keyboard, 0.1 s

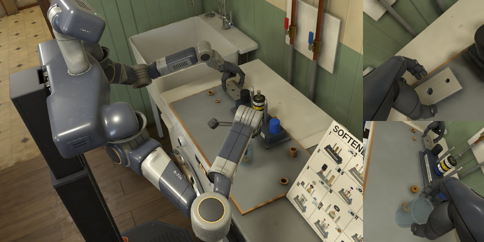R 90 855 864, 0 100 0, 14 0 99, 51, tips 15 13 124, 24 79 125, 7 79 125, -9 40 59, -21 40 54. L 95 934 1319, 0 100 0, -92 0 -38, 62, tips 15 -8 124, 24 -85 126, 7 -85 126, -10 -40 66, -21 -39 60. Base. Camera 1839, -9 64 76, 99 15 0

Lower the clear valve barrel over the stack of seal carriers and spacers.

R> d7 r14 w19 e3 x15 little 0 0 -1 L> x1
